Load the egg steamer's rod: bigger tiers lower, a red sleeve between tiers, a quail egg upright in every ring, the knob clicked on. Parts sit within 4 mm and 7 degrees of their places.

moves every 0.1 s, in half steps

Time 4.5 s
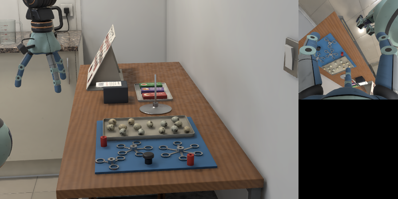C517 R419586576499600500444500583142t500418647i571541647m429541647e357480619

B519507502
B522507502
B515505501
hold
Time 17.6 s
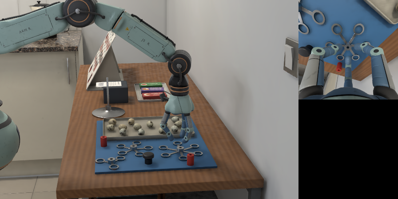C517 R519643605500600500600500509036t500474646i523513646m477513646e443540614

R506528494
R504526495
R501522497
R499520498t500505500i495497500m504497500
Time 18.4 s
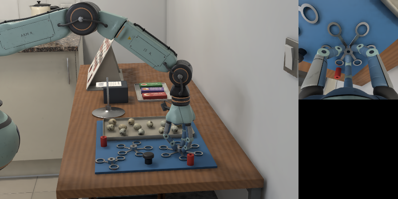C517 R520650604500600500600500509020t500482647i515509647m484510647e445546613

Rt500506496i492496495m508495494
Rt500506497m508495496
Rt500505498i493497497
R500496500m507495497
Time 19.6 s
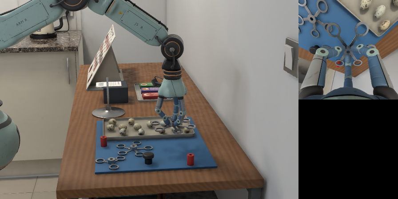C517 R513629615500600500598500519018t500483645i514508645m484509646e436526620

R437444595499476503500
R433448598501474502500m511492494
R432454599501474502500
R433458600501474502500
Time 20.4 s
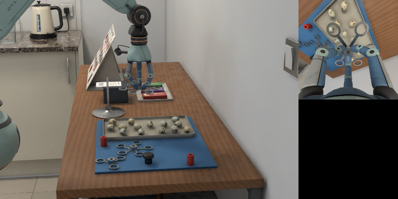C517 R486611656499600499585501553018t500483645i514508645m484509646e414503639

R430470604503472501500
R430472604502474499500
R430476604500476500500
R430480604501476502500
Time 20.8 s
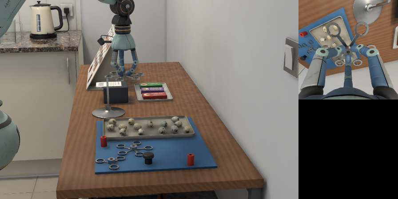C517 R469605682500600499570501571018t500483645i514508645m484509646e404499646

R433486600503478501500
R437490595503482501500
R446498580501486502500
R458508561501488502500
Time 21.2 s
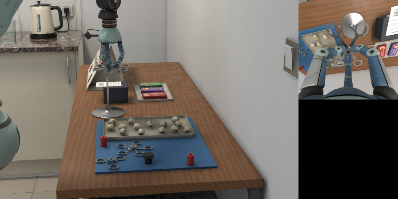C517 R456603703500600499560501580018t500483645i514508645m484509646e398498654

R475516539
R488520522503496501500
R494512509
hold
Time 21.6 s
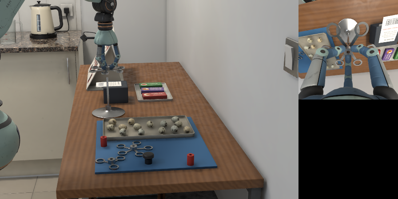C517 R452606709500600500556500583018t500483645i514508645m484509646e398500657

hold
R502500499
hold
hold
hold
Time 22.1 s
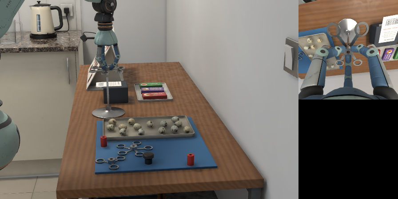C517 R452606708500600500556500583018t500483645i514508645m484509646e398500657

R500514500499500498500
R500530500
R498534501
R500530500
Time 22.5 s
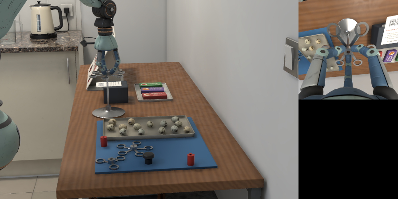C517 R452611709500600500556500583018t500483645i514508645m484509646e400501658

R500528500
R500528500
R500538500
R500550500499500498500
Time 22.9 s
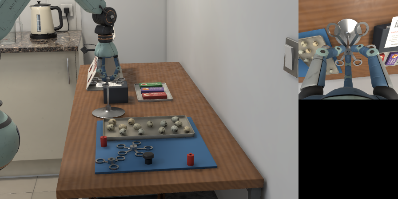C517 R452620709501600500556500583018t500483645i514508645m484509646e402504660

R500564500
R500570500m511491493
R499568498
R499558498
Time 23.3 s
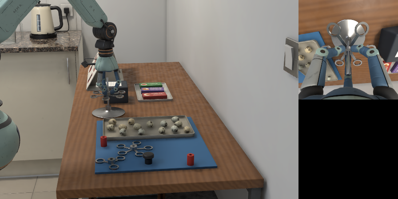C517 R452634709501600499556500583018t500483645i514508645m484508645e406511665

R500544500
R500528500t500506498i493497497m508494496
R500512500t500502499i498499499m503498499
Rt500499500i501501500m499501500
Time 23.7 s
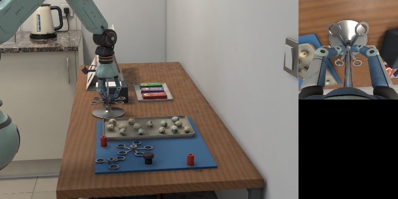C517 R452640709501600499556500583019t500482646i515508646m484509646e409514667

R500500500t500497500i503502500m497502500
Rt500496500i504502500m497502500
Ri504502500
Rt500497500i504502500m498502500
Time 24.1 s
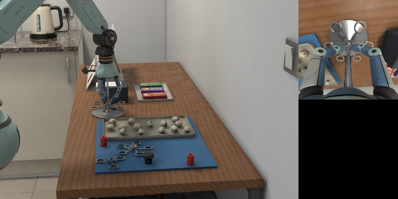C517 R452640709501600499556500583027t500478646i518510646m481510646e409514667

Rt500497501i503502501m498502501
Ri502502501
hold
Rt500499500i501501500
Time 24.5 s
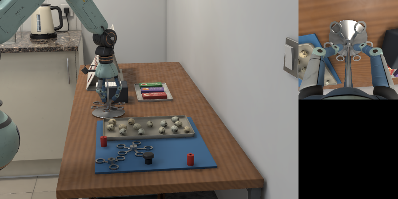C517 R452640709501600499556500583032t500476647i521512646m479512647e409514667

Rm499500500
hold
hold
hold
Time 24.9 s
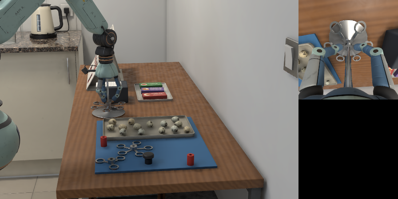C517 R452640709501600499556500583034t500475646i521512646m478512647e409514667

hold
hold
hold
R500482500
R500460500
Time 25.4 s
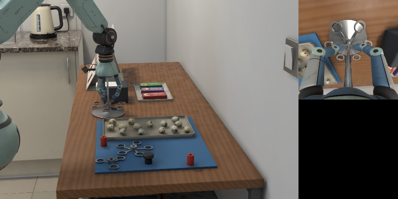C517 R453637709501600500556500583034t500475646i521512646m478512647e408514667

R500436500
R500422500
R500414500
R500416500t500499500i501501500m499501500
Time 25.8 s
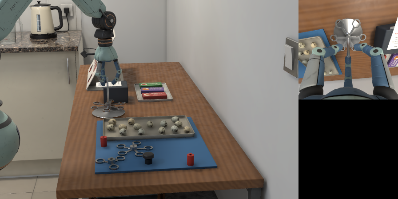C517 R452620709501600500556499583034t500475646i522512646m478512647e403506662

R503424498498504501500
R510436494499508503500t500498500i502501500m498501500
R525456480501518502500m499501500
R543476464500532500500
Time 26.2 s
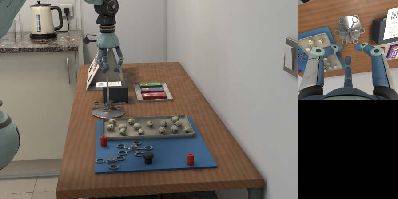C517 R456608705501600500565500576038t500473646i523513646m477513647e400501657

R564490447500550500500
R576502437500562500500
R579510435500570500500
R576516437500574500500
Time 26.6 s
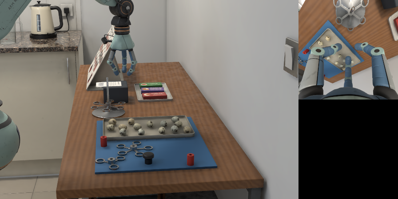C517 R472608692500600500593500538038t500473647i523514646m477514647e406503652

R573520439500576500500
R569524441500576500500
R568528442500574500500
R566530443500574500500
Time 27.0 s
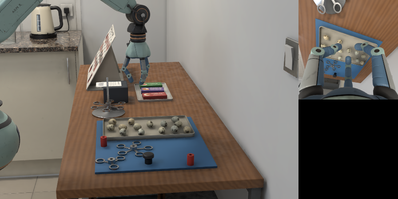C517 R487614678499600500598501482038t500473647i524514646m477514647e416509648

R566536443500576500500
R566542443499576498500
R566554443499574498500
R564564447499572498500
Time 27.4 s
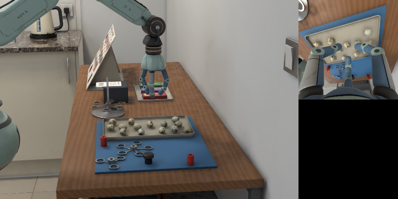C517 R501624666499600500573501431038t500473647i524514646m477514647e427519644

R551572457502564499500
R536574471502552499500
R518564484499532498500
R506544494499514498500
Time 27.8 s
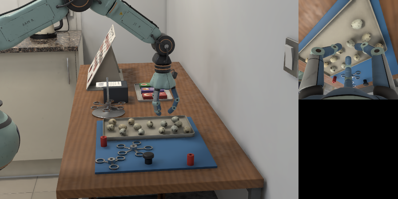C517 R508639660499600500547500412038t500473647i524514646m477514647e435531642

R500520500
R498508501
hold
R500500500
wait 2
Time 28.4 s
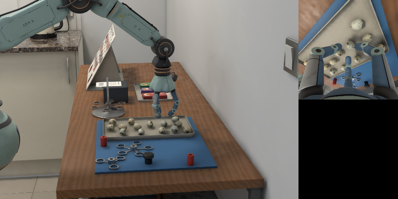C517 R508640660500600500546500411038t500473647i524514646m477514647e436532642

R499514506
R496526509
R496532509
R500528507
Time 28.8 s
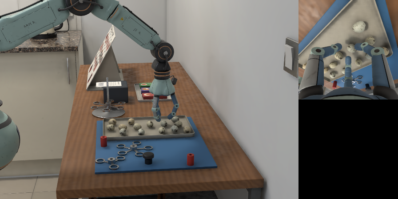C517 R507644661500600500546500411038t500473647i524514646m477514647e437535643

R499526503
R500520500
R500512500
Rt500506500i495497500m506497500
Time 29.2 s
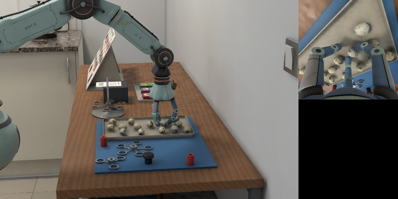C517 R507649662500600500546500411038t500473647i524514646m477514647e438537644

R500498500t500503500i499499500m502498499
Rt500503499i496498499m505497498
Rt500505500i496498500m505497500
Rt500504500m503498500
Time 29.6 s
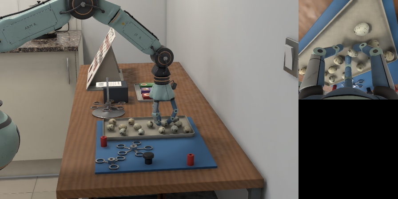C517 R507649662500600500546500411028t500478646i520511646m481511646e438537644

Rt500504501i501501501m498501501
Rt500500501i499500500m501500500
Rt500502499i495498498m505498498
R500498500m506497498
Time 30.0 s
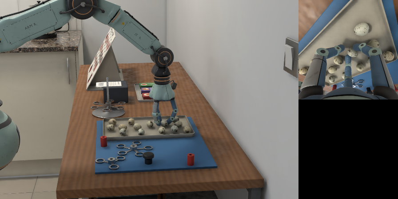C517 R507649662500600500546500411026t500481647i520511647m481510647e438537644

R500482500t500503498i494497498m506497498
R498464501500496500500
R490452499495486503500t500501500
R479450496491474508500
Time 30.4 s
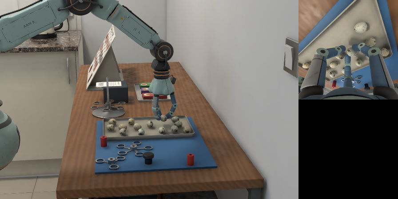C517 R506642662499600499550499414022t500484645i519509646m482508646e436533644

R462452495486462511500
R445456494482452516500
R430462496477442519500
R423468498476436522500
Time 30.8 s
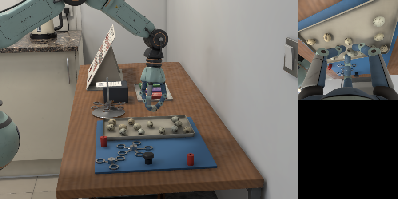C517 R495633660491598484577497436022t500484645i519509646m482508646e430525647

R421474502474434523500
R423478505474434523500
R426482510474434526500
R428486514474434526500
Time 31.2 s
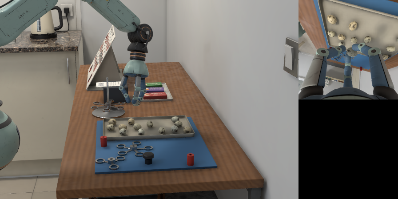C517 R478627661488591461598505481022t500484645i519509646m482508646e423519654

R430490515471434525500
R432490519471436525500
R432492523471438525500
R433492525471438525500
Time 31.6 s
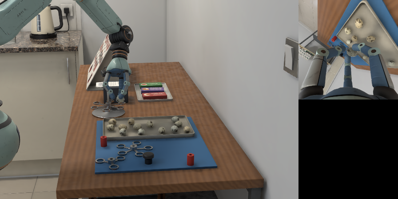C517 R464625664497579439593524526022t500484645i519509646m482508646e415517664

R433494529468438524500
R437496532466440525500
R438498536465440524500
R440500539464442522500
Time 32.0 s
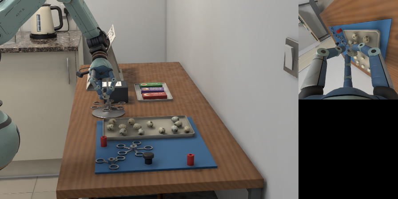C517 R450623671516563424566550555022t500484645i519509646m482508646e405518675

R442500543461442521500
R444502546460442522500
R445504552459444521500
R449506558458444516500
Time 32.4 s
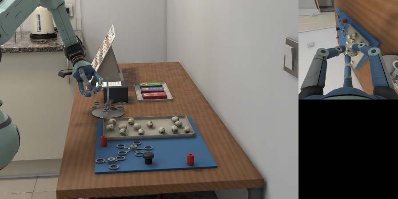C517 R439623682542544420530576558022t500484645i519509646m482508646e394524687

R455508565457444515500
R460512569455444514500
R467516577452446511500
R477518580455450507500
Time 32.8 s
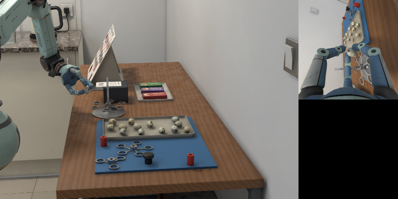C517 R431624698569524432501594534022t500484645i519509646m482508646e381534699

R490522575460456504500
R500526566466460502500
R516532549471468502500
R526534531477476500500
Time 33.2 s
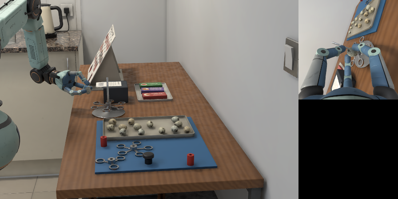C517 R431630713586510450492599506022t500484645i519509646m482508646e375546705

R531532512486484499500
R528524499494490499500
R517514494
R505506497500498500500
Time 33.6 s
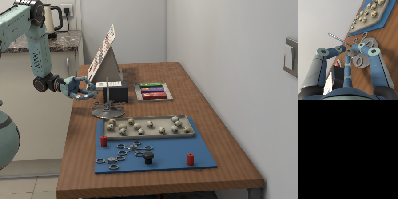C517 R437634715590506457492600498022t500484645i519509646m482508646e378552706

hold
hold
hold
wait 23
R502508508502504499500
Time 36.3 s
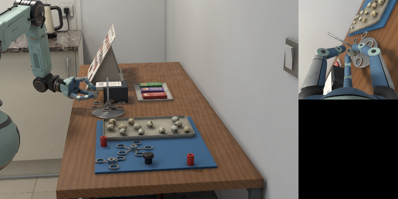C517 R437635714590506457492600498022t500484645i519509646m482508646e378552706

R506516517504508500500
R506522522504510500500
R505524520504510500500
R504520514
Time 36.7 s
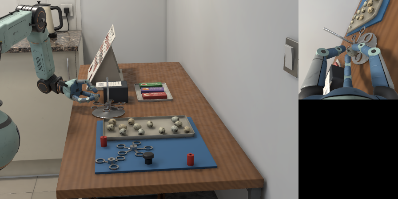C517 R438639718587507451493600502022t500484645i519509646m482508646e378559708

R503516505
R501516502
R500516500
hold
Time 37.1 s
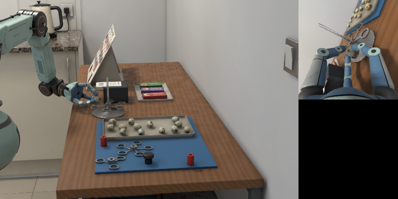C517 R438642719587507451493600502022t500484645i519509646m482508646e379563708

R500502500
Rt500497500i498501499m502501499
Rt500491501i503504500m497504500
Rt500488501i506505500m493506500
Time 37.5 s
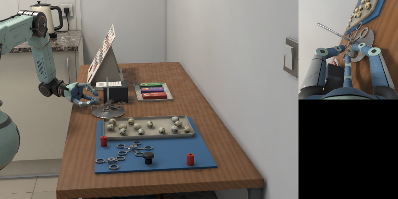C517 R438643719587507451493600502024t500482646i519509646m482509646e379563708

Ri506505500m493506500
hold
Ri502501500m498501500
hold
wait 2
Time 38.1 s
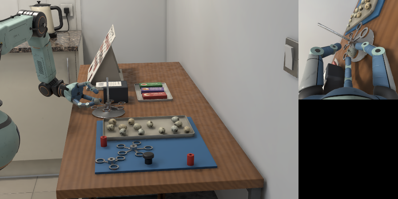C517 R438643719587507451493600502042t500471646i525514646m475514646e379563708

R496500486500492500500
R492502472500482500500
R487502463502468499500
R484500456501456497500
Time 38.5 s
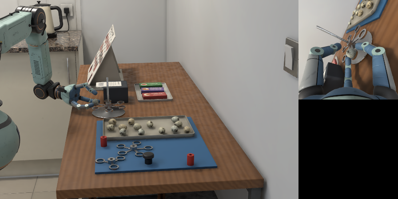C517 R437643716591507459493600502042t500471646i525514646m475514646e377558708

R487500452501448497500
R493500450500446500500
R501500448500448500500
R505500450502450499500
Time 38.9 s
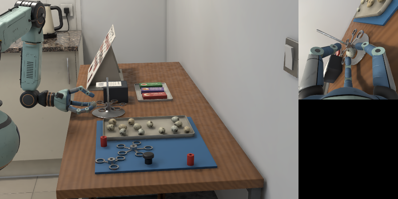C517 R435643705600506503494600500042t500471646i525514646m475514646e380553706

R502500461502462499500
R493496474500476500500
R470490481499488498500
R451484481496500498500
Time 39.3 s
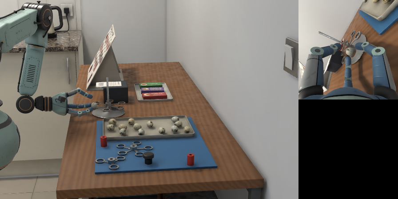C517 R434643700597506523494600499042t500471646i525514646m475514646e384556705

R456484478486518497500t500503499i496498499m504498499
R472484473474534495500t500502500i498499500m502499500
R485484467462548500500t500503499i496498499m504498499
R493484462457558506500t500499501i501501501m499501501
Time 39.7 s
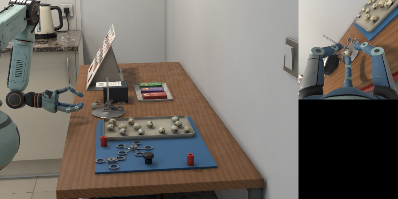C517 R425639693600507501494598482037t500474646i523513646m477513646e372550707

R500484462456562513500t500499501i500501501m499501501
R506486464459564521500i501501501
R512486467462564530500
R518484468469562538500
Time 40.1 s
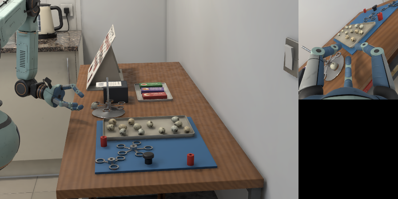C517 R426636684590512459471588463039t500473647i524514647m477514647e376541703

R523484469478560544500
R528484469485558549500
R532484471495554553500
R537484472507552557500
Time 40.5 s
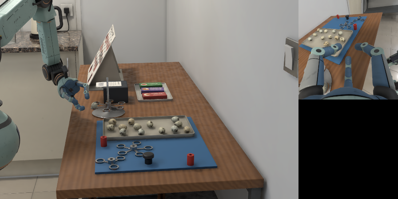C517 R431633675550533420424562478039t500473647i524514647m477514647e391532694

R542484472520548558500
R545486474530542557500
R549488477541534552500
R555488478553528545500
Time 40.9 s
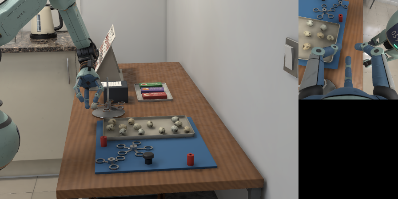C517 R439631669503562422404524515039t500473647i524514647m477514647e406521677

R559490478565520533500
R561496481569514521500
R563502487572508507500
R562512490573502493500
